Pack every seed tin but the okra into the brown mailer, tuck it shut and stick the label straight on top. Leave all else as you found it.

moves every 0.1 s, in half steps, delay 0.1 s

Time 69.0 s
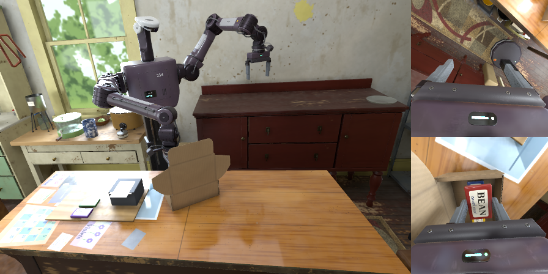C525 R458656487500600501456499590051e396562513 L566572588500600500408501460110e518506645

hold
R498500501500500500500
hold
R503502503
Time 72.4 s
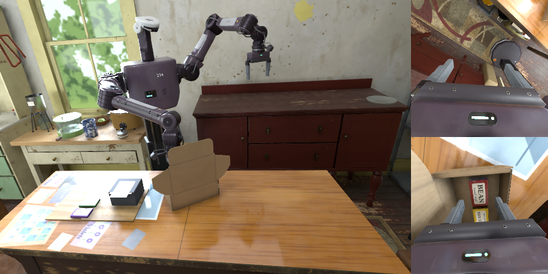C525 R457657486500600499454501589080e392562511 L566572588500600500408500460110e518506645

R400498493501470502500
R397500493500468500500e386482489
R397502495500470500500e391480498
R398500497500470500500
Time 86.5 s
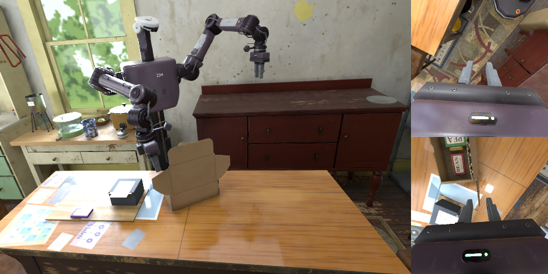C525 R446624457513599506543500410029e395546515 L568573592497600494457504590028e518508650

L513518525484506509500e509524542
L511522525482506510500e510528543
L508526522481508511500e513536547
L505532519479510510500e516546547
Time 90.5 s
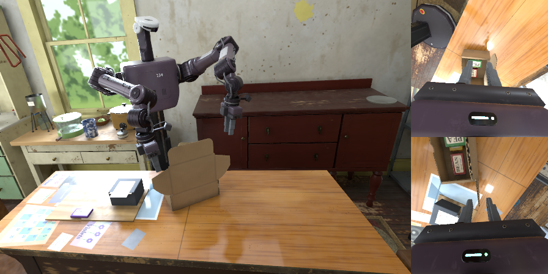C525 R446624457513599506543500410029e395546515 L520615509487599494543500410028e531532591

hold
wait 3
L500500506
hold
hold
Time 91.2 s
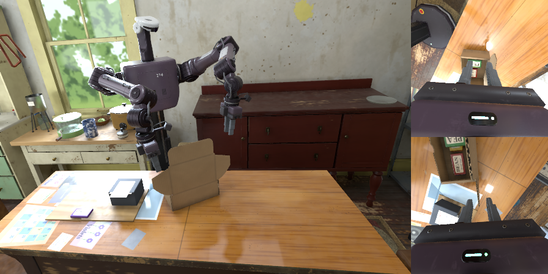C525 R446624457513599506543500410029e395545515 L519615509487599494543500410028e531532591

hold
L489522465
L475544427500502500500
L466554411
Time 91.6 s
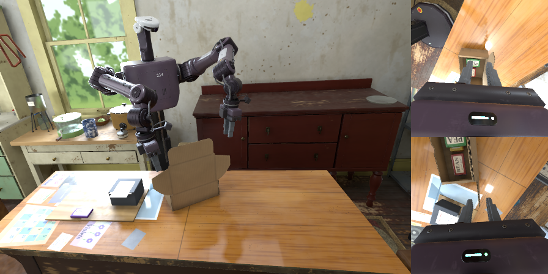C525 R447624457513599505544499410029e395546515 L517619501487599494543500410028e526535583

R498508501 L470554415
R499524508500502500500 L481552453
R499540517 L495548491
R501548517 L505544509e480538473
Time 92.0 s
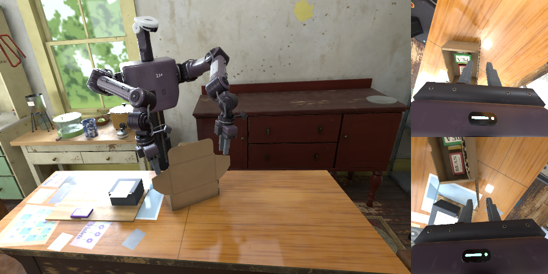C525 R446628457513599506543500410029e394546514 L512629488487599495542501409028e517542571

R502546512500500500500 L505542509e481540474
R501532504 L502530506
R500516500500500500497 L501514504499500498497
L500504503499500498497
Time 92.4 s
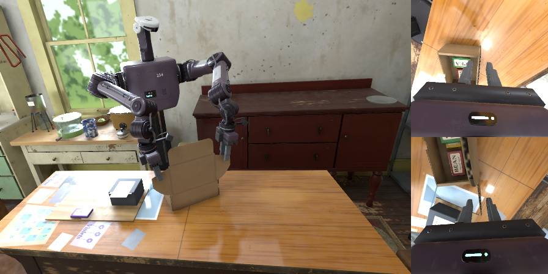C525 R446636458513599506543500410029e392551513 L513636489487599494543500410028e518548570

R498500507500500500497 L500502506500500500500
R501498507500502500497 L502502509500500500497
R502500506500502500497 L504502507
R501502504500500500500 L502500506500500500497
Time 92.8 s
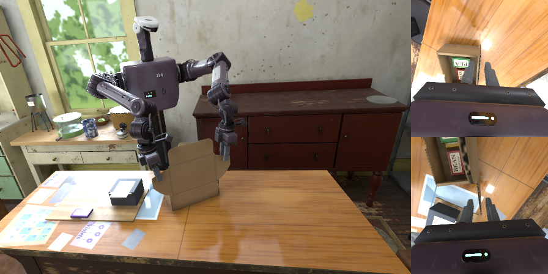C525 R446636458513599506542500409026e392551513 L512636489488599494543500410022e519548570

R501502504500500500497 L502502506
R501500504500500500497 L502502506500500500497
R500500506
R500500506500500500497 L501502507500500500497
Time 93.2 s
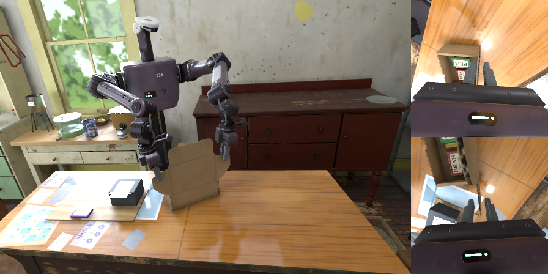C525 R446636458513599506542500409023e392551513 L512636489488599494542500409016e519548570

hold
L502502506500500500497
R501502504500500500497
L501502504500500500497
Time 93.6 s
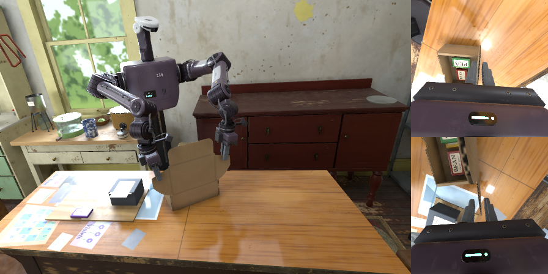C525 R446636458513599506542500409020e392551513 L512636489488599494542500409010e519548570

R500502506500500500497
R500500506500500500497 L501500507500500500497
hold
R502500506500500500497
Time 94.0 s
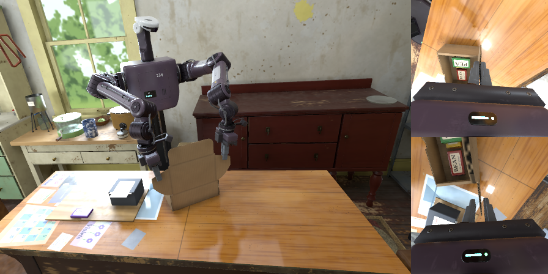C525 R446636458513599506542500409017e392551513 L512636489488599494542500409002e518548570

hold
R500502506498500501497
L502502506500500500506
R501500504500500500497
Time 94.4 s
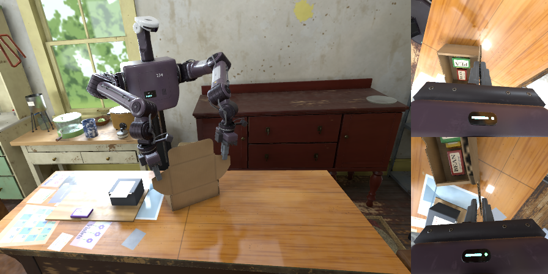C525 R446636458513599506543500410011e392551513 L512636489488599494542500409002e518548570

hold
R501502507500500500497
hold
hold
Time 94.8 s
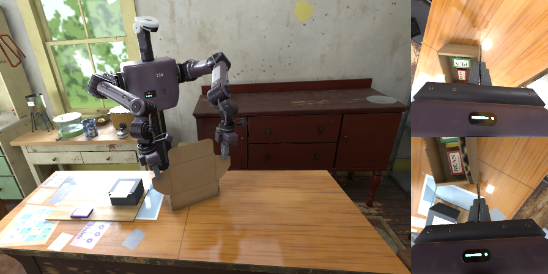C525 R446636458513599506543500409002e392551513 L512636489488599494542500409002e518548570

R500502506500504500500 L501500507500496500500
R498502513500520500500 L498500513500478500500
R495502519500538500506 L493502519500460500500
R496502527500548500500 L490502522497452500500
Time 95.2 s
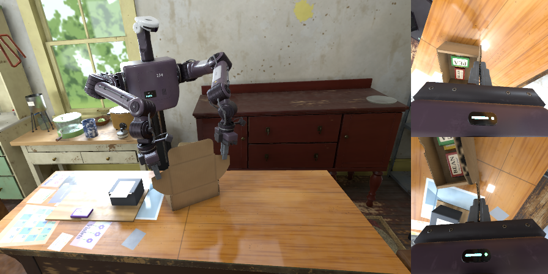C525 R446636459513599504533500405002e390551512 L512636490489599493552500415002e520548571

R498502528499550498500 L488502523494452500500
R498502528497550497500 L485502523494452500500
R499504527497550497500 L484502521494450502500
R503504526497548497500e458508496 L483504517494450502500
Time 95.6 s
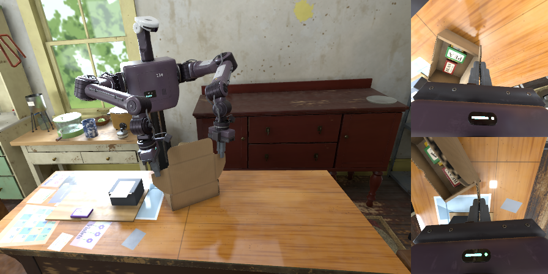C525 R445636464516599495491497400002e377552510 L508636494494599485582496443002e529550579

R505504525497548497500 L483504514493452501500
R506504526498550494500 L483504514493452501500
R506504526498550494500 L482504513494452502500
R508506525498548494500 L481504511494452502500
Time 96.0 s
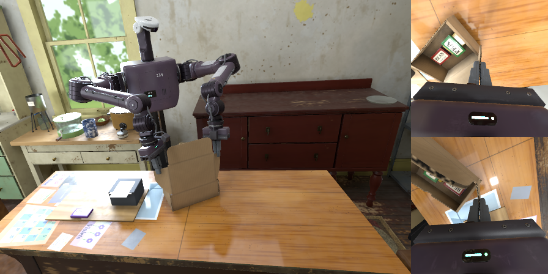C525 R445637469516598488459495409002e372553510 L505637496500598480596495473002e532552581

R509506524498548494500 L481506511491452502500
R512506524496548493500 L481506511491452502500
R512506524496548493500 L481506508490452503500
R514506522497548490500 L481506508490452503500
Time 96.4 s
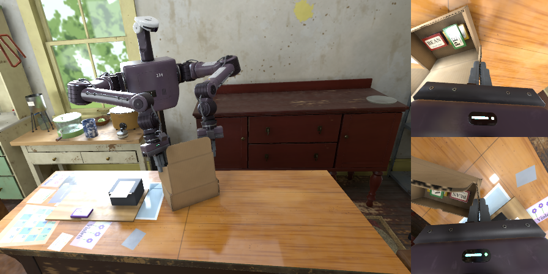C525 R447638474515596477426496433002e371556509 L499638498508596474599496514002e533555582

R514508522497548490500 L481508508490452503500
R512508521493546488500 L481508508485454504500e469502466
R509514524487540485500e470514499 L482512510480460501500e471504469
R499522527476524481500 L484522519471476493500
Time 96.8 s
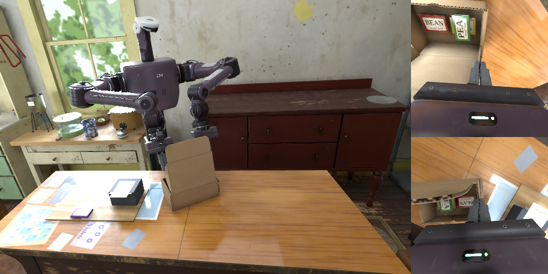C525 R449639477515594468409500459002e372559509 L495639499515594468590500544002e532556581

R492532531465510480500 L486532527462490485500
R489538533459502479500 L489538533458498481500
R490540532458498481500 L492540531458502481500
R493540526458496481500 L497542524459504479500
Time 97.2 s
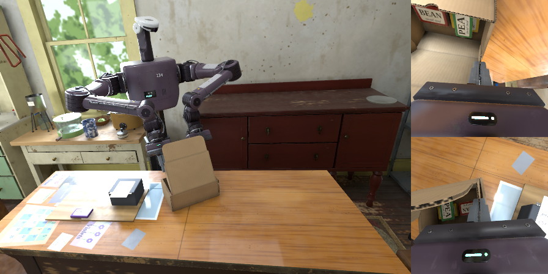C525 R448645483526578443407505465002e366563509 L492645504528578444587504550002e534560582

R497540524460496484500e464504504 L498542520462504480500
R497526518474498491500 L500528513476502487500
L502512506490502495500
R502502506
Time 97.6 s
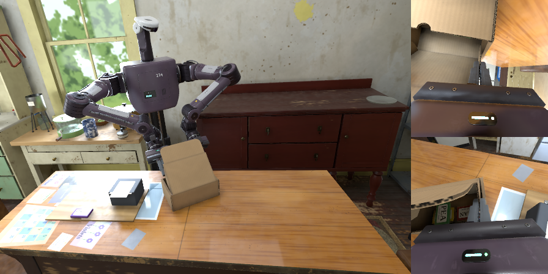C525 R446652486534558426408506462002e362569509 L491651507536559427588505547002e532564579

hold
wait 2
L507504502
L508504501
hold
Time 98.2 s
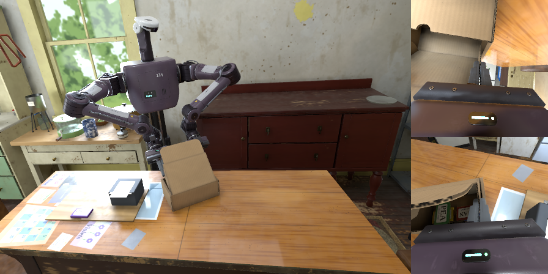C525 R446652486534558426408505461002e362568509 L491651507535559427588505547002e532564579

L507504499
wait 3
L507504502500500500516
hold
hold
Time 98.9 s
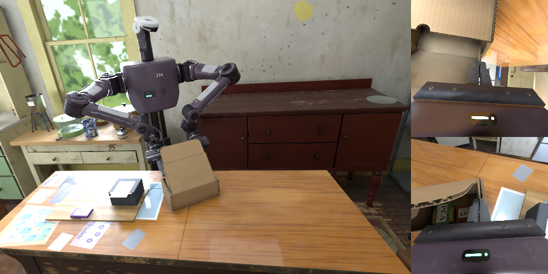C525 R446652486534559426408505461002e362568509 L491651507535559427588505547002e532564579

hold
L506504500
hold
L502496509
